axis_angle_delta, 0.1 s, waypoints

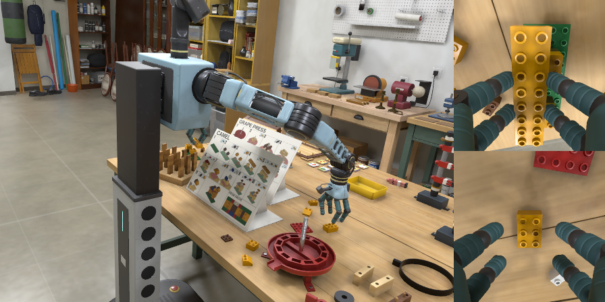R 471 -450 846, 0 0 -100, 20 98 0, 47, tips 19 -31 131, 19 32 131, -19 32 131, -19 -32 131. L 437 456 867, 0 0 -100, -97 23 0, 25, tips 18 21 131, 19 -20 130, -19 -20 131, -19 21 131. Base. Camera -625 -1195 1501, 58 75 -33, 80 -59 7

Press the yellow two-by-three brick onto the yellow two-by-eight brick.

right position: 0.2 -0.2 -2.8; rotation: -0.75 -0.65 -0.14 0.1; gripper: 4.7; thumb: 0.0 0.0 0.0; index: 0.0 0.0 0.0; middle: 0.0 0.1 0.0; ring: 0.0 0.0 0.0
left position: -1.2 1.3 0.0; gripper: 1.1; thumb: 0.1 -1.9 -0.6; index: 0.0 3.1 -1.6; middle: 0.0 3.2 -1.7; ring: 0.0 -3.0 -1.4
base: 0.0 0.0 0.0
